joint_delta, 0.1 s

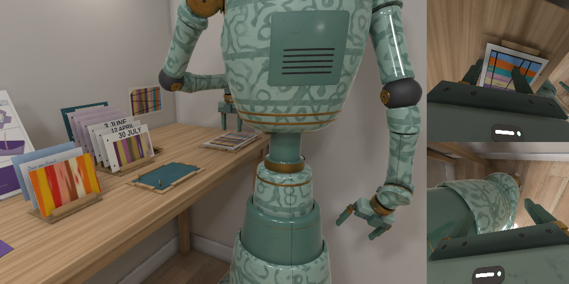R joints -27 7 2 36 137 -36 80, -11 -253 568, 38 31 -87, -15 -91 -39, 110. L joints 32 29 -61 99 73 -108 60, 370 142 841, 2 0 -100, -51 -86 -1, 63. Torso joints 437. Base. Camera -863 228 1139, 96 0 -28, -1 -100 -2

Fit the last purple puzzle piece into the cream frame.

R500500500500500500499500 L462532512569424547548517 B500500500
